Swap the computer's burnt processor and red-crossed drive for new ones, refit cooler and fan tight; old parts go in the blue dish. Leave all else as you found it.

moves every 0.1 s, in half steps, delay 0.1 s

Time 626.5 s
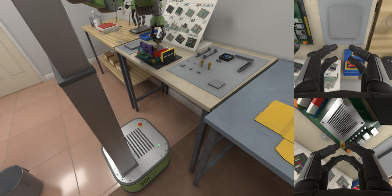C542 R508583485500600501401500516010t517487645i518512646m482505643r482494643e498519407 L476563526500600500443500582028t518522646i518478647m482477647r482522646e444518458

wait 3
R500498496
hold
Ri499482492
Ri499482492
R503498496500508500500i499482492
R508498494498544501500i498481491
R512498492498574501500i498481492
R510498493500558500500i498481492
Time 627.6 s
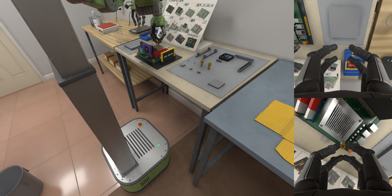C542 R509583484499600500406499535010t517487645i518512646m482505643r482494643e498519407 L476563526500600500443500582028t518522646i518478647m482477647r482522646e444518458

Ri498481491
R503498496500506500500i498481491
R501498497i498481491
Ri498481491
Ri498481491
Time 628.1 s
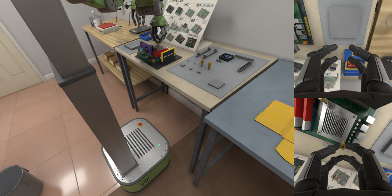C542 R510583484499600500414499552010t518487645i518513646m482505643r482494643e498519407 L476563526500600500443500582028t518522646i518478647m482477647r482522646e444518458

Rt501509497i498485494m500491496r500509496
R502496499502498499500t500503499i499495498m500497499r500503499
Rt500499500i500501500m500501500r500499500
R502498499t500499500i500501500m500501500r500499500
R502494499500500500500t500498500i500501500m500502500r500498500
R501478497t500498500i500501500m500502500r500498500
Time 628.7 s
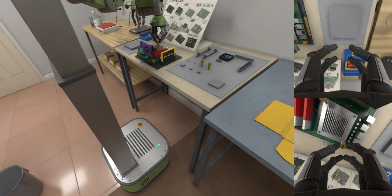C542 R510583484499600500414499551014t518485646i518515647m482507644r482492644e498519407 L476563526500600500443500582028t518522646i518478647m482477647r482522646e444518458

R499460498t500498500i500501500r500498500
R498456496t500500499i500501499m500502500r500498500
R500464496t500499500i500502499m500506501r500494501
R503470492i500502500m500508502r500493502
R506472489t500498501m500507502r500493502
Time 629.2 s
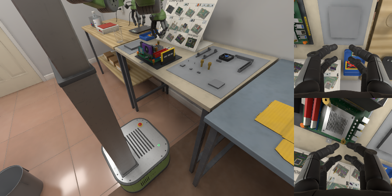C542 R510575484499600500414499551018t518483646i518517646m482512645r482488644e498518407 L476563526500600500443500582028t518522646i518478647m482477647r482522646e444518458

R515482475
R528492460
R542496443m500502500
R554498426t500499500i500501500r500498500
R561502414
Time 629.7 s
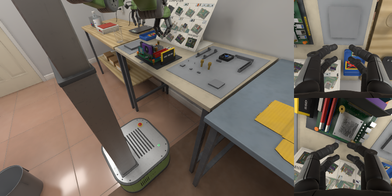C542 R518571474499600501414499551020t518482646i518518646m482518646r482482646e500521401 L476563526500600500443500582028t518522646i518478647m482477647r482522646e444518458

R566502409r500499500
R569502408
R569502408
R568502406497498499500
R568502406
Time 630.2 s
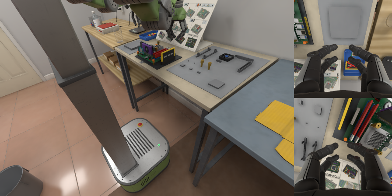C542 R535572451499600501414499551022t518481646i518519647m482519646r482481646e504528384 L476563526500600500443500582028t518522646i518478647m482477647r482522646e444518458

R570504405
R568504406t500499500i500501500m500501500r500499500
R567502409
R566502411
R556508423
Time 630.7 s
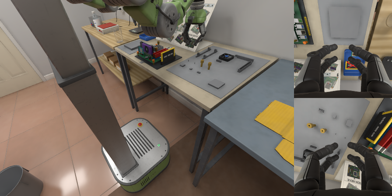C542 R553572427499600501414499551023t518480646i518520647m482519646r482480646e506530370 L476563526500600500443500582028t518522646i518478647m482477647r482522646e444518458

R545518437t500501500i500499500m500499500r500501500
R534532455t500503499i500494498m500495499r500504499
R521542470t500501500i500499500m500499500r500501500
R510544484t500502499i500497499m500497499r500503499
R505538491t500506498i500492497m500492497r500508497
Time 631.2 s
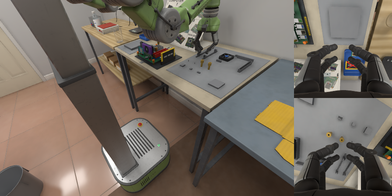C542 R563580414499600500414499550019t518482646i518517646m482517646r482482646e507532365 L476563526500600500443500582028t518522646i518478647m482477647r482522646e444518458

R500522496t500499501i500502501m500502501r500499501
Rm500504502
hold
hold
hold
hold
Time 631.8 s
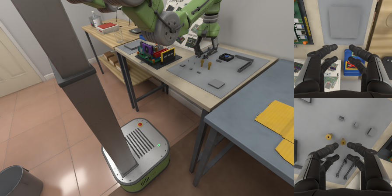C542 R564584414500600500414500551021t518481647i518519647m482518647r482482646e506534364 L476563526500600500443500582028t518522646i518478647m482477647r482522646e444518458

R498500501
hold
hold
R499500498
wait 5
R499512498
R499524498
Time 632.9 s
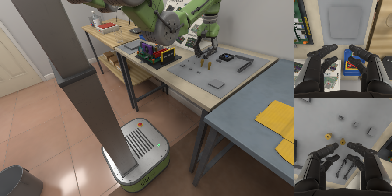C542 R563584414500600500414500551021t518481647i518519647m482518647r482482646e506534364 L476563526500600500443500582028t518522646i518478647m482477647r482522646e444518458

R498528496
R498522496502500499500
R498514496
R499504498
hold
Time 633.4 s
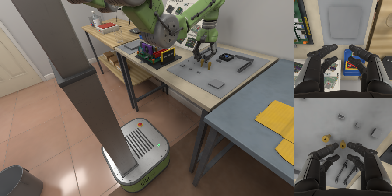C542 R563590414500600500414500551021t518481647i518519647m482518647r482482646e505535364 L476563526500600500443500582028t518522646i518478647m482477647r482522646e444518458

hold
Rt500506500i500495500m500495500r500505500
hold
Rt500506500i500494500m500495500r500505500
Rt500502499i500497499m500497499r500502499
Rt500507497i500490496m500491496r500508497
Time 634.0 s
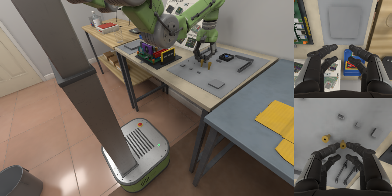C542 R563590414500600500414500551013t518486647i518515647m482514647r482486646e505535363 L476563526500600500443500582028t518522646i518478647m482477647r482522646e444518458

Rt501511494i500483492m500485493r500515493
Rt501513494i500481491m500484493r500516493
Rt500514494i500480491r500512494
Rm500489495
Rr500511495
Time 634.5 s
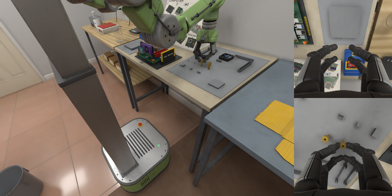C542 R563590414500600500414500551009t519488646i518513646m482505643r482494643e505535363 L476563526500600500443500582028t518522646i518478647m482477647r482522646e444518458

hold
hold
R499484498
R499470498
R499456498
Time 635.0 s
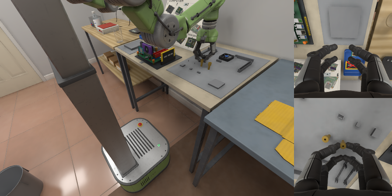C542 R563589414500600500414500550009t518488646i518513646m482505643r482494643e505535364 L476563526500600500443500582028t518522646i518478647m482477647r482522646e444518458

R497446499
R496434502
R492430506
R481440516
R467458524498498501500
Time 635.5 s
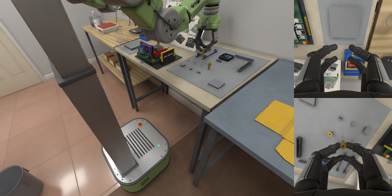C542 R563574415500600501414500551009t518488646i518513646m482505643r482494643e506531365 L476563526500600500443500582028t518522646i518478647m482477647r482522646e444518458

R452476538
R438488551
R424494564
R416496571
R411498573
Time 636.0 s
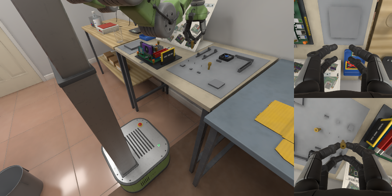C542 R549568426501600500413501550009t518488646i518513646m482505643r482494643e504529368 L476563526500600500443500582028t518522646i518478647m482477647r482522646e444518458

R411498573
R411496573
R412496572
R413496574
R413498574
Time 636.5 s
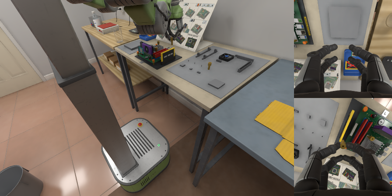C542 R526568446501600499413501550009t518488646i518513646m482505643r482494643e500529378 L476563526500600500443500582028t518522646i518478647m482477647r482522646e444518458

R412498572
R414496571
R421496566503498501500
R432498557
R449506542
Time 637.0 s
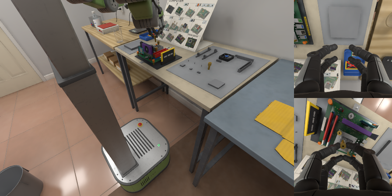C542 R503568466501600499413501549009t518488646i518513646m482505643r482494643e494526392 L476563526500600500443500582028t518522646i518478647m482477647r482522646e444518458

R464514528
R481526516
R492530506
R497520499
hold
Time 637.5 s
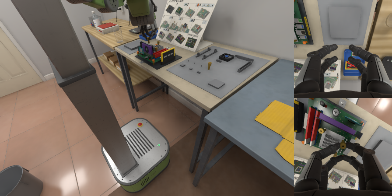C542 R494573473500600499413501549009t518488646i518513646m482505643r482494643e491525398 L476563526500600500443500582028t518522646i518478647m482477647r482522646e444518458

hold
hold
hold
R501498497
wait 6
R501512497
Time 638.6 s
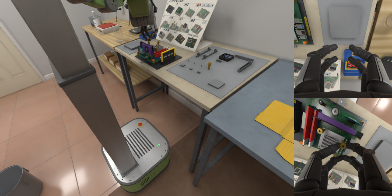C542 R494573473500600500413500549009t518488646i518513646m482505643r482494643e491526397 L476563526500600500443500582028t518522646i518478647m482477647r482522646e444518458

R501526497
R501530497
R501522497
R501512497
hold
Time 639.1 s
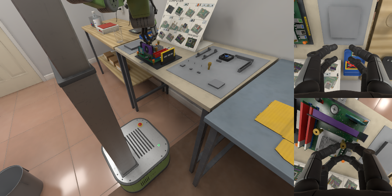C542 R495579473500600500413500549009t518488646i518513646m482505643r482494643e491527397 L476563526500600500443500582028t518522646i518478647m482477647r482522646e444518458

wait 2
R498500496
R498504496i501480492
R501508497i501480492
R501508497i501480491
R501508497i501480491
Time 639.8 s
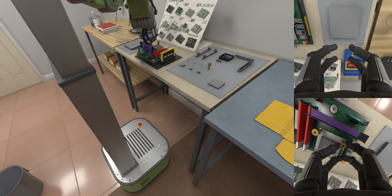C542 R495581473500600500413500549009t518488646i518513646m482505643r482494643e491528396 L476563526500600500443500582028t518522646i518478647m482477647r482522646e444518458

R499508498i501480491
R499508498i501480491
R498506496i501480491
R500504496i501480491
Ri501481491
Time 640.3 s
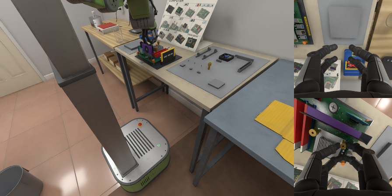C542 R495583474500600500413500549009t518488646i518513646m482505643r482494643e491528396 L476563526500600500443500582028t518522646i518478647m482477647r482522646e444518458

R500502496i502480491
Ri502480491
Ri502481491
R504500494500526500500i502481491
R507496488500574500500i502481491
R510496484500608500500i502481491
R509496481500620500500i502480491
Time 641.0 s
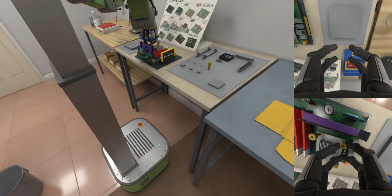C542 R495583473500600500427500568009t518488646i518513646m482505643r482494643e492529396 L476563526500600500443500582028t518522646i518478647m482477647r482522646e444518458

R504496485500594500500t500507497i501490496m500494497r500506497
R502496490500548500500t500501500i500499500m500499500r500501500
R497496499500488500500t500499500i500501500m500501500r500499500
R495498509500428500500t500499500i500501500m500502500r500499500
R491498513500390500500t500500499i500499499m500500499r500500499
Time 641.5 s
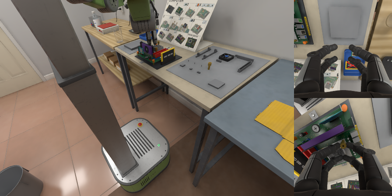C542 R497583470500600500477500597013t518487647i518515647m482506644r482493644e492530394 L476563526500600500443500582028t518522646i518478647m482477647r482522646e444518458

R488498512500380500500i500500499m500500499r500500499
R491498509500406500500t501504499i500495499m500502502r500498502
R495498503500454500500t501509497i500488496m500495499r500505499
R500498496502514499500t500513495i500481492m500488495r500513495
R508498489502572499500t500513494i500481491m500487493r500514493
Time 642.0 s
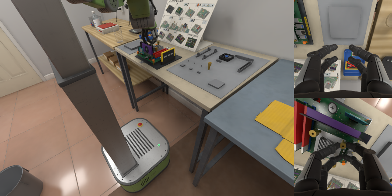C542 R495583473500600499414500550011t519487646i518514646m482507644r482492644e491528397 L476563526500600500443500582028t518522646i518478647m482477647r482522646e444518458

R510498484500608500500t500512495i500483493m500490495r500511495
R509498481500620500500t500511496i500486494m500492497r500508497
R506498484500594500500t500505498i500493497m500496498r500504498
R502498490500546500500t500500499i500499500m500499500r500501500
R499498498500486500500t500499500i500501500m500501500r500499500
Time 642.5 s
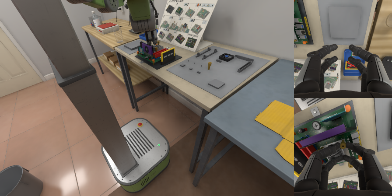C542 R497583470500600500478500597010t518487646i518513646m482506644r482494644e492530394 L476563526500600500443500582028t518522646i518478647m482477647r482522646e444518458

R495498509500428500500t500499500i500501500m500501500r500499500
R493498512500392500500i500499499r500500499
R488500512500380500500t500499500i500500499r500499500
R490498507500406500500t500503499i500496499m500502501r500499501
R494498501501454502500t500508497i500489496m500494498r500506498
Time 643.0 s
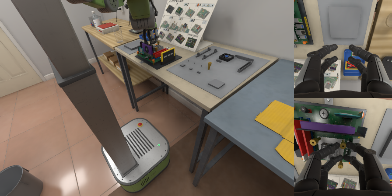C542 R495583473500600500425501566014t518485646i518515646m482507644r482492644e491528396 L476563526500600500443500582028t518522646i518478647m482477647r482522646e444518458

R502498495501514502500t500513495i500482493m500487495r500514494
R508498489500572500500t500513495i500481492m500486494r500515494
R511498486500608500500r500513494
R509498482500620500500t500511496i500483493m500489495r500512495
R506498484500596500500t500506498i500492497m500494498r500506498
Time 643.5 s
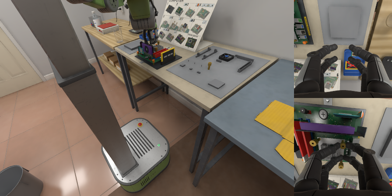C542 R496583472500600500444500583010t518487646i518513646m482506644r482495644e492529395 L476563526500600500443500582028t518522646i518478647m482477647r482522646e444518458

R502498490500548500500t500500499i500501500m500499500r500500499
R500498500500486500500t500499500m500501500r500499500
R497498508500426500500t500499500i500501500r500499500
R493498512500392500500t500501500i500499500r500501500
R487500510500380500500t500500499i500500499r500500499
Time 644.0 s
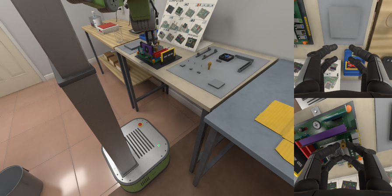C542 R496583471500600500460500592014t518486646i518515646m482507645r482493645e492529395 L476563526500600500443500582028t518522646i518478647m482477647r482522646e444518458

R488500508502406499500t500503499i500495498m500499500r500501500
R495498503502454499500t500508497i500488496m500492497r500508497
R502496495500514500500t500513495i500482493m500486494r500514494
R508498489500572500500t500513495i500482493m500485493r500515493
R511498486500608500500t500512495i500483493m500487494r500513494
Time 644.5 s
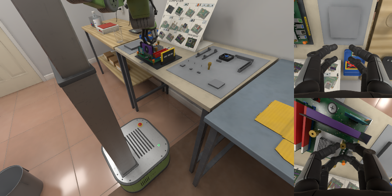C542 R495583473500600500417500556010t518487646i518513646m482506644r482494644e491528396 L476563526500600500443500582028t518522646i518478647m482477647r482522646e444518458

R509498482500620500500t500510496i500485494m500489495r500511495
R506498484500594500500t500505498i500493497m500495498r500506498
R502498490500546500500t500501500i500499500m500499500r500501500
R500498500500486500500t500499500i500501500m500501500r500499500
R495498509500428500500t500498500i500501500m500501500r500499500
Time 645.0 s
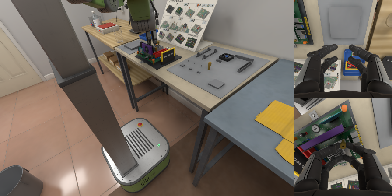C542 R497583470500600500483500598011t518487646i518514646m482506645r482494645e492530394 L476563526500600500443500582028t518522646i518478647m482477647r482522646e444518458

R493498512500392500500t500500499i500499499m500499499r500501499
R488498512500380500500t500500499i500500499m500500499r500500499
R488498508502406499500t500504498i500494498m500497499r500503499
R494498501502454499500t500509497i500487495m500490496r500510496
R498498496500488500500t500514495i500481493m500484493r500516493
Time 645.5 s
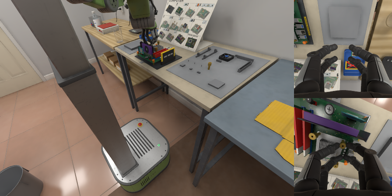C542 R495583473500600500416500555013t518486646i518515645m482507644r482493644e491528396 L476563526500600500443500582028t518522646i518478647m482477647r482522646e444518458

Ri500483493
Rt500512495i500483493
Rt500510496i500484494m500487494r500513494
Rt500509496i500486494m500489495r500511495
R502498495500526500500t500508497i500488495m500491496r500509496
R508498489500574500500t500507498i500490496m500492497r500508497
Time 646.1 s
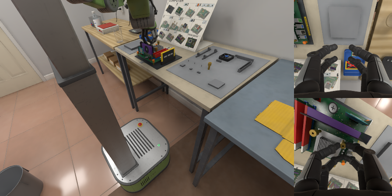C542 R495583473500600500413500550010t518487646i518513646m482505644r482494644e491528396 L476563526500600500443500582028t518522646i518478647m482477647r482522646e444518458

R511498486502608499500m500493497r500507497
R509500482502620499500t500506497i500491496m500494497r500506497
R506500484500594500500t500503499i500496499m500497499r500503499
R502500490500546500500t500500499i500500501m500499500r500501500
R498498501500484500500t500499500i500501500m500501500r500499500
